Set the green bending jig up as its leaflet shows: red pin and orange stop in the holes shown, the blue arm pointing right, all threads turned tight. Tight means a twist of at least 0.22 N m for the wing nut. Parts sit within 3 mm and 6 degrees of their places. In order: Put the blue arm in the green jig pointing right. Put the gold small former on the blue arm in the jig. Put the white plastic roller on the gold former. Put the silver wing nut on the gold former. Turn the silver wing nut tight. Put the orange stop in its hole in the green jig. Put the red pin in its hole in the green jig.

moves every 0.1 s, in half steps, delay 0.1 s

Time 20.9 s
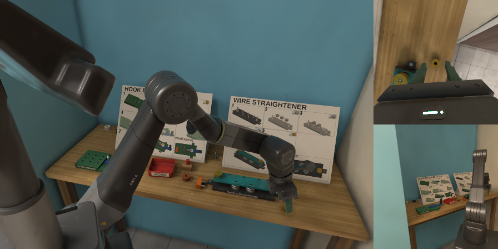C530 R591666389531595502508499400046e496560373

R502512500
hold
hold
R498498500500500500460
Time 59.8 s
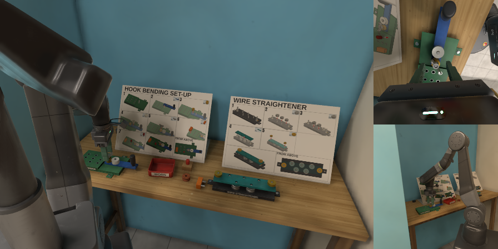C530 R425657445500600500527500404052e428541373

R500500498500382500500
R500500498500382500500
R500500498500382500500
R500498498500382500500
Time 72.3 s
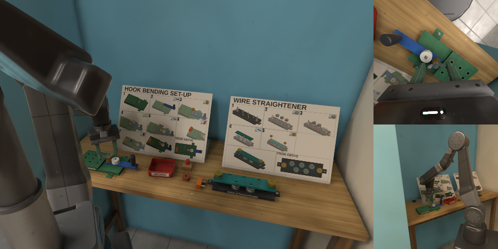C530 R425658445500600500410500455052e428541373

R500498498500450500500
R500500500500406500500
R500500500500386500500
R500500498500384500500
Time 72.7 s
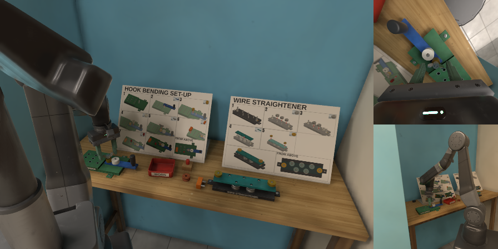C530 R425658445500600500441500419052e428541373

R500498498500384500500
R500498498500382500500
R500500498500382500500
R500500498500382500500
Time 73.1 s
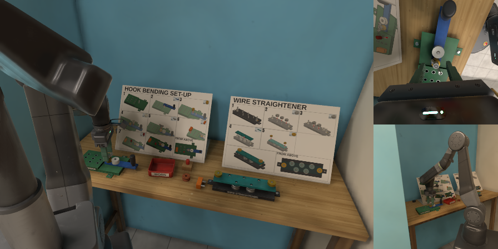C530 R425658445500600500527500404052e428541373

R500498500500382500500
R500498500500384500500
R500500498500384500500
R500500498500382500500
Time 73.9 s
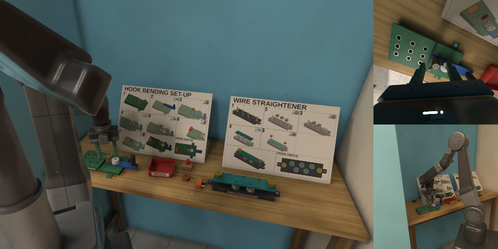C530 R425658445500600499594500535052e428541374

R500500498500496500460
R500500500500500500490
R500500500500500500490
R500500500500500500490
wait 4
R500500500502550500500
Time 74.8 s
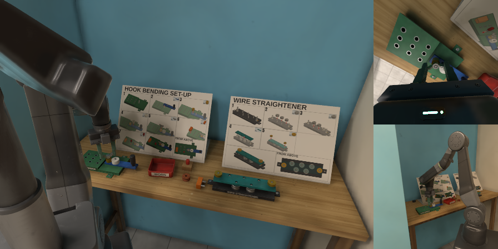C530 R425658445500600499589500545040e428541374

R500500500502600500500
R500500500500616500500
R500500498500618500500
R500500498500618500500
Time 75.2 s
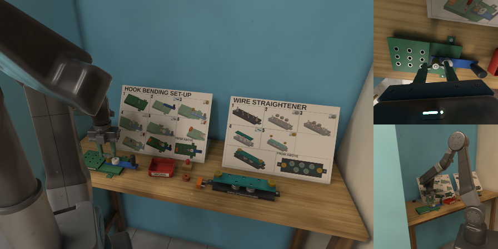C530 R425658445500600500597500476040e428541373

R500500500500618500500
R500500500500618500500
R500500500500618500500
R498500500500616500500
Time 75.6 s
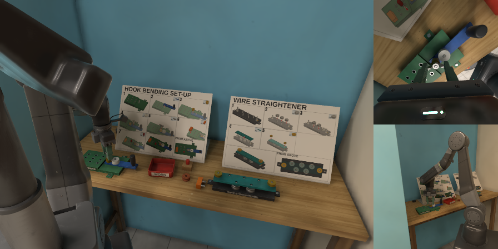C530 R425658445500600500541500409040e428541373

R498500500500616500500
R498500500500618500500
R498500500500618500500
R498500500500618500500
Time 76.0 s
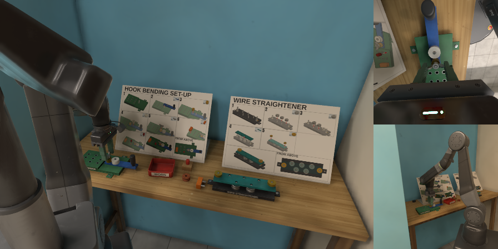C530 R425658445500600500465500406040e428541373

R498500502500610500511
R500500502500568502500
hold
hold
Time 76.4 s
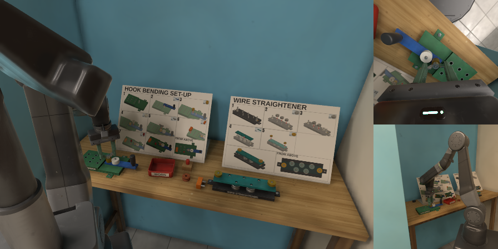C530 R425658445500600500410500456050e428541373

R500500498500492500500
R500498498500450500500
R500498498500406500500
R500500498502386500500
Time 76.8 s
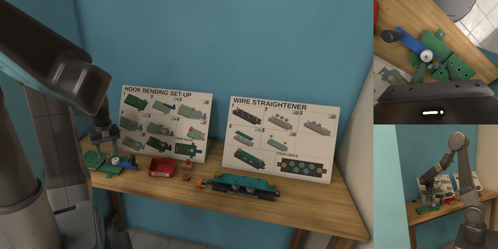C530 R425658445500600500425500434052e428541373

R500500498502382500500
R500498498500382500500
R500498498500382500500
R500500500500384500500
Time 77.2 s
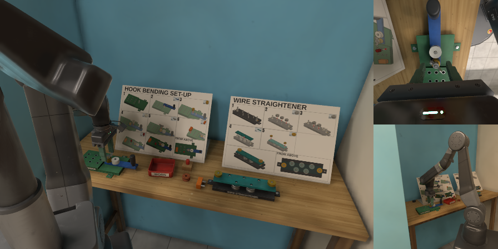C530 R425658445500600500494500400052e428541373

R500500500500384500500
R500500498500382500500
R500498498500382500500
R500498498500382500500
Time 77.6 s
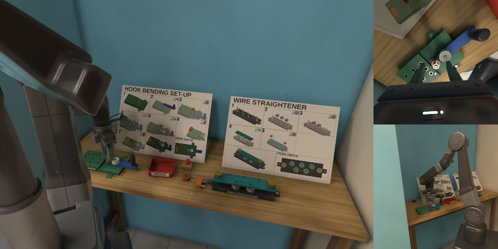C530 R425658445499600500581500441052e428541374

R500500500500384500500
R500500500500384500500
R500500500502390500460
R500498498502432500460
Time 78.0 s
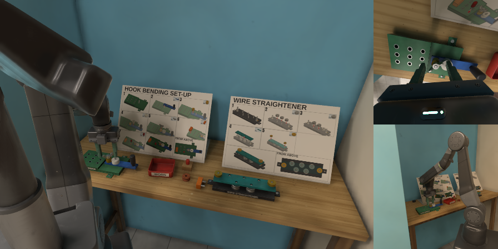C530 R425658445500600499597500526052e428541374

R500498498500478500460
hold
R500500500500500500460
R500500500500500500490
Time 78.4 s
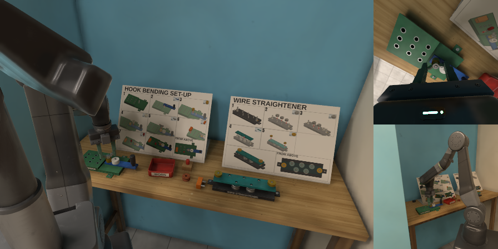C530 R425658445500600500590500544041e428541374

R500500500500508500490
R500500500500550500490
R500500500500594500500
R500500500500614500500
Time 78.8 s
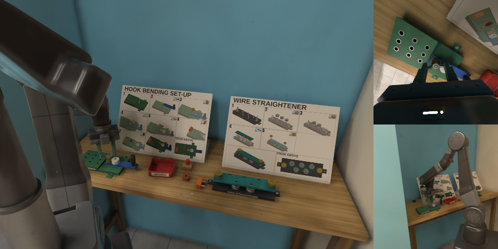C530 R425658445500600499598500519040e428541374

R500500498500616500500
R500500498500616500500
R500500500500618500500
R500500500500618500500
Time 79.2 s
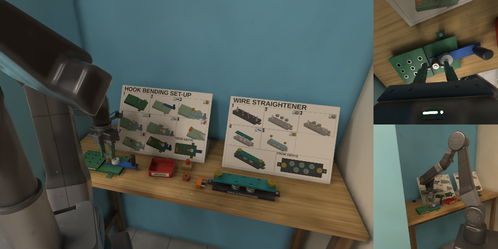C530 R425658445500600500584500445040e428541374

R500500500500618500500
R500500500500618500500
R498500500500618500500
R498500500500616500500
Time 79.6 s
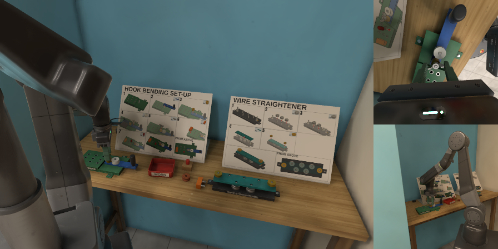C530 R425658445500600500498500400040e428541373

R498500500500616500500
R498500500500618500500
R500500502500610500511
R500500502500568500500
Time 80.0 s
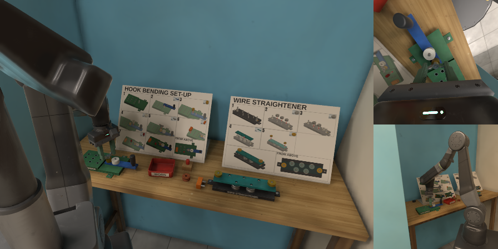C530 R425658445500600500421500439040e428541373

hold
hold
R500500498500500502500
hold
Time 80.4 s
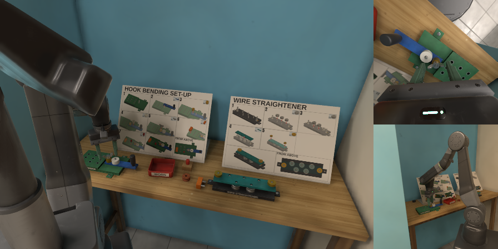C530 R425658445500600500410500455051e428541374

hold
hold
R500500498500452500500
R500498498500404500500
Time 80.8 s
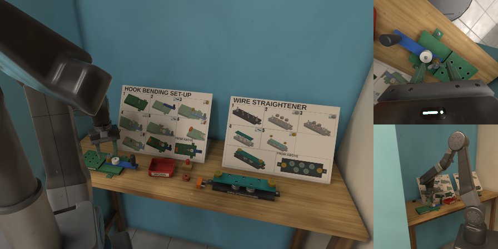C530 R425658445499600500410500456051e428541373

R500498500500390500500
R500500500502390500500
R500500500502388500500
R500498498500388500500
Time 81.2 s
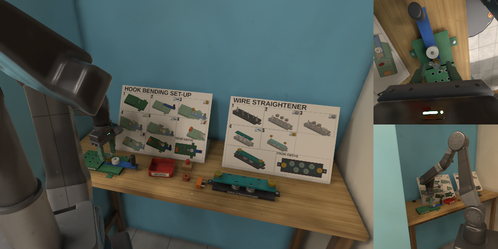C530 R425658445499600500478500403051e428541373

R500498498500388500500
R500500498500388500500
R500500498500388500500
R500500500500388500500
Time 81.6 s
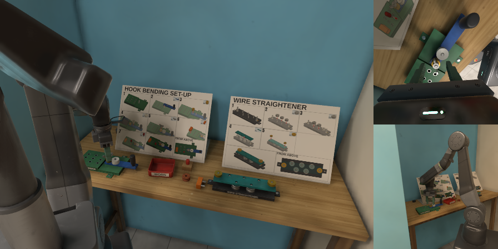C530 R425658445499600500559500419051e428541374

R500498500500388500500
R500498498500388500500
R500500498502390500500
R500500498502390500500
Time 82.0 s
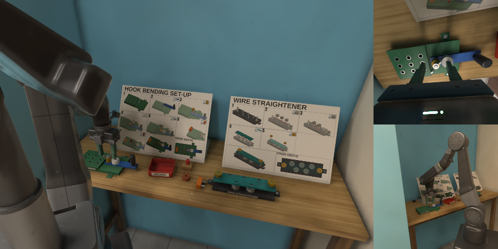C530 R425658445500600499600500492051e428541374

R500498500500388500500
R500498500500388498500
R500500498500388500500
R500500498500388500500
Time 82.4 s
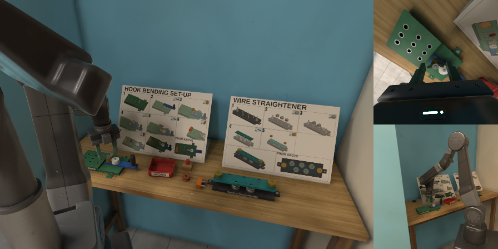C530 R425658445500600500572500570051e428541374

R502500500500388500500
R500500498500396500460
R500498498500436500460
R500498498502478500460
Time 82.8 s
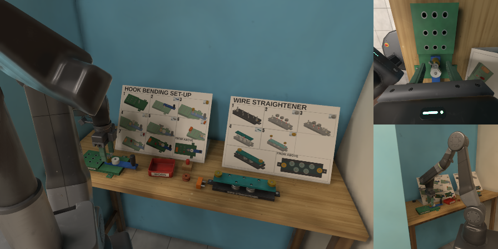C530 R425658445500600499507501600051e428541374

R500498500502498500460
R500500500500500500478
hold
hold
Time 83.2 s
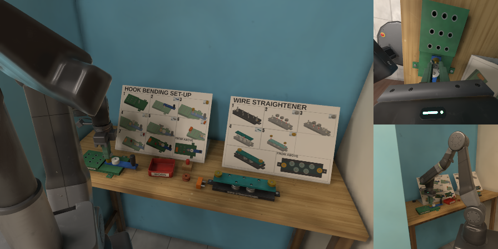C530 R425658445500600500497500600014e428541374

hold
R500500500500550500500
R500500500500600500500
R500500500500616500500
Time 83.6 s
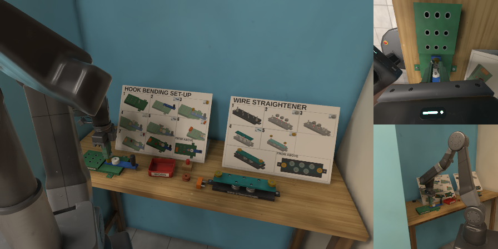C530 R425658445500600500523500597014e428541374

R500500500500614500500
R500500500500614500500
R500500500500616500500
R500500500500616500500
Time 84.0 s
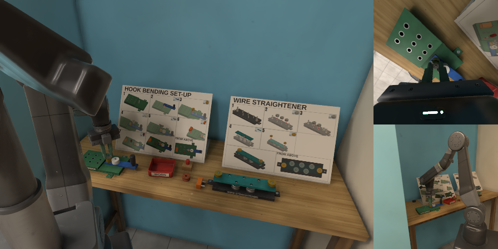C530 R425658445500600500594500534014e428541374

R500500500500614500500
R500500500500614500500
R500500500500616500500
R500500500500616500500
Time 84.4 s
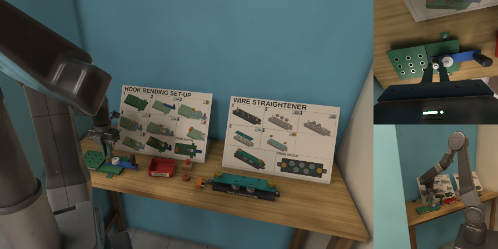C530 R425658445500600500586500450014e428541374

R500500500500616500500
R500500500500614500500
R500500500500614500500
R500500500500616500500
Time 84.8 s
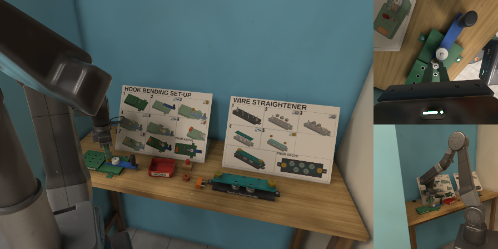C530 R425658445500600500527500404014e428541374

R500500500500614500500
R500500500500602500500
R500500500500590500500
R500500500500580500500
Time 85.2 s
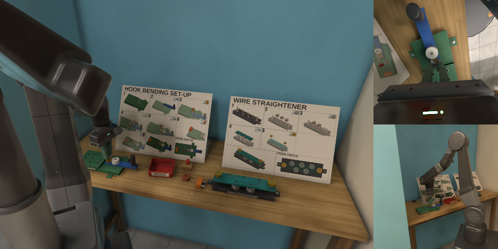C530 R425658445500600500442500418014e428541374

R500498500500572500500
R500498500500562500500
R500498500500550500500
R500498500500530500500
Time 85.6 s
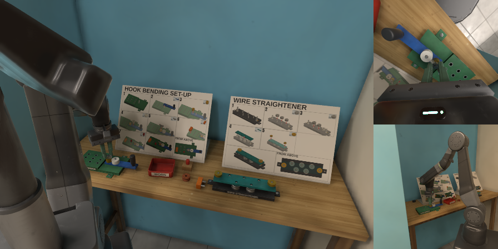C530 R425658445500600500412500452014e428541374

hold
hold
R500498500502504500511
hold
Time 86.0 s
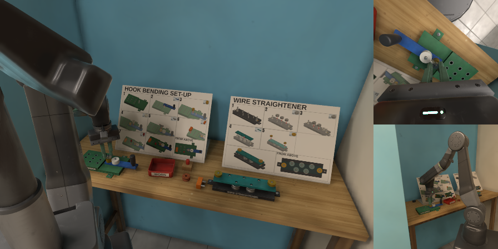C530 R425658445500600500411500455015e428541374

hold
hold
hold
hold
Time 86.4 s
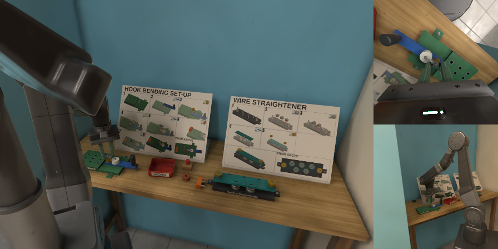C530 R425658445500600501410500456026e428541373

hold
hold
R502474498
R506452495500498500540
R524450482500484498540
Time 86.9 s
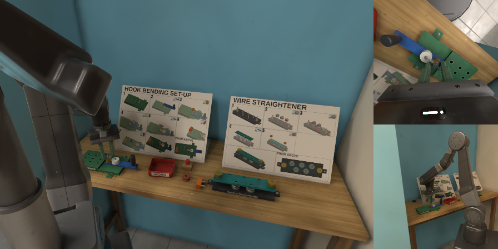C530 R425654445500600501410500456026e429540370

R543462470499466494540
R551474467499452490534
R547484469499442488500
R543490472499440490500
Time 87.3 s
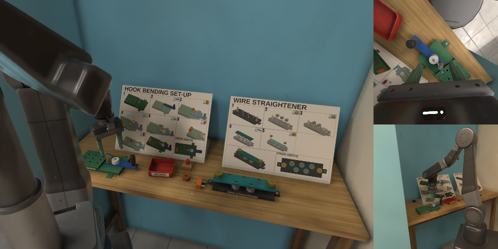C530 R434647439505600501426504433068e432538360

R540490474499440490500
R538492476499440490500
R536494476499440490500
R536494478499440490500
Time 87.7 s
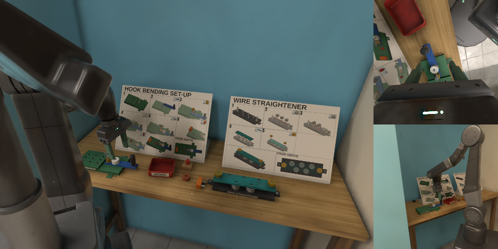C530 R443645434511599504465508407068e434537352

R534494481499440490500
R534496483497440490500
R534498483495438490500
R535498485495438490500
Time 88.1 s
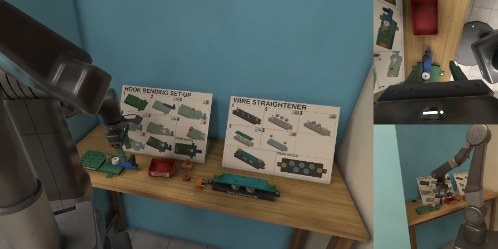C530 R451644429515598509511507401068e435537346

R535498485495440490500
R535500487493442489500
R535500489491440489500
R535502491489440489500
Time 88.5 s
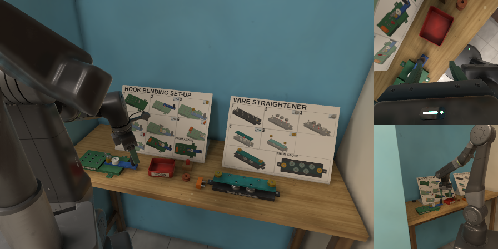C530 R457644426517598512550502413068e435537343

R535502491489442487500
R535504491487442485500
R535504491484442483500
R535504493480444484500
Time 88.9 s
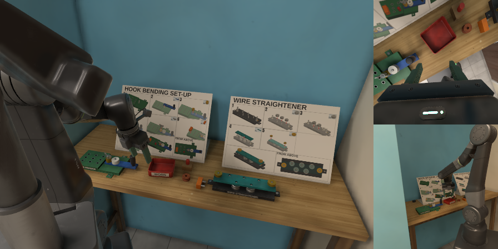C530 R466645424522597511585487450068e435537344

R535504493478446484500
R538506494478446484500
R538508494476446482500
R538508496472448483500
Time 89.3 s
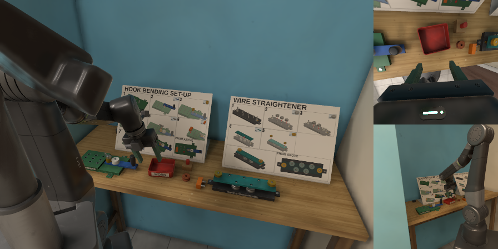C530 R475646423529595506595471492068e435537349

R536506499470450483500
R536506499470450481500
R538508496468452481500
R540508496464454483500
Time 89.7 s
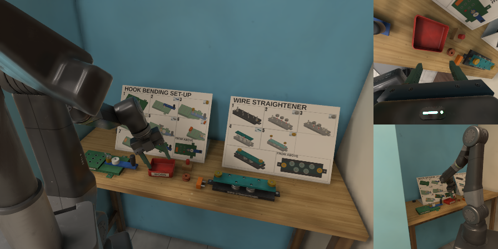C530 R483648422541591498585462536068e436537357

R540508496462454484500
R540508496462456484500
R542510496460458484500
R544512496458458484500
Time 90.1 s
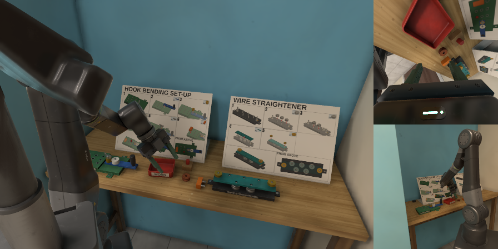C530 R492650421554583489562470573068e439539367

R546514496456458486500
R548516495459462490500
R548520495463466491500
R540522494475478494500
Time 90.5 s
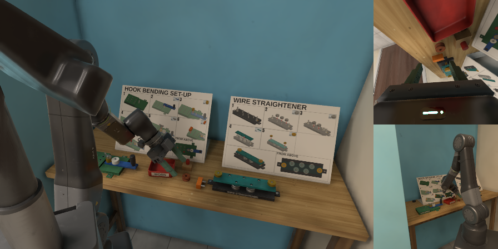C530 R503653421565573482534493594068e443542378

R529520493490490499500
R516510494
hold
hold
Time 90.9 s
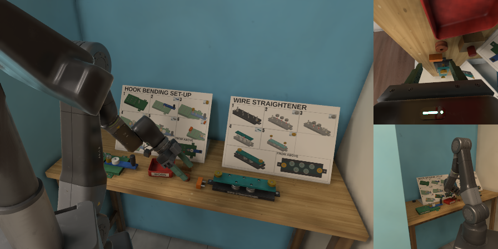C530 R508657420568571481527500596068e445543381

hold
R498500500
hold
hold
R498500500
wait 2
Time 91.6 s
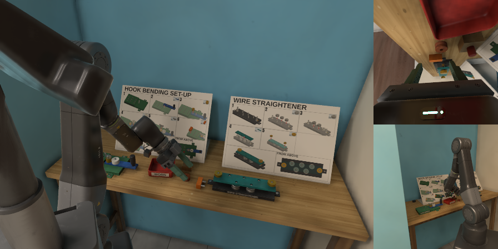C530 R508657420568571481527500596068e445543381

hold
R509510493500500498500
R521522490
R527528489
R527528489
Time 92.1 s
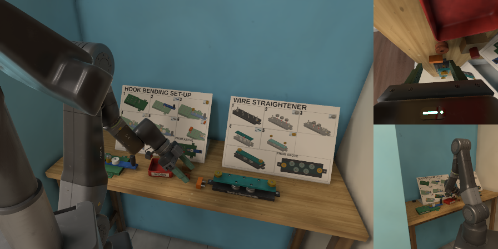C530 R511660419568571481527500596068e449545385

R523524492
R518518494
R514514495
R510510495
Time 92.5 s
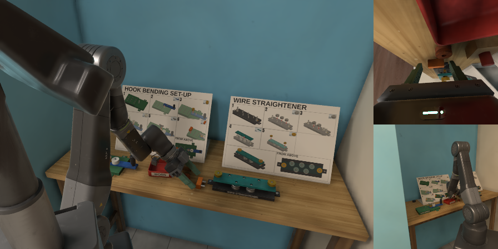C530 R516666417568571481527500596068e453547388

R506506497
hold
hold
R498498498500498498460
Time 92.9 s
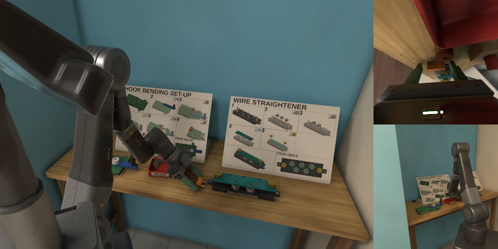C530 R518667417568571481527500596068e454547389

R498498498500498498460
R498498498500500500460
hold
hold
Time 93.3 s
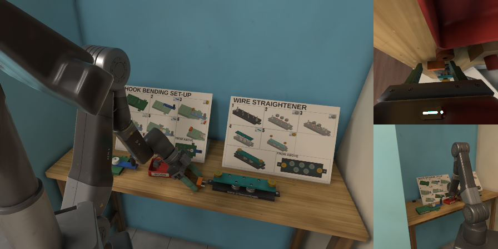C530 R517667417569570481526500597068e454547389

hold
hold
hold
R498498500500500500460
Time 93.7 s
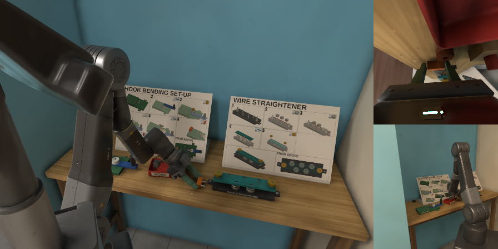C530 R517667417569570481526500597043e454547389

R498500500500500500490
R498500500502500500490
R500498498502500500490
hold
hold
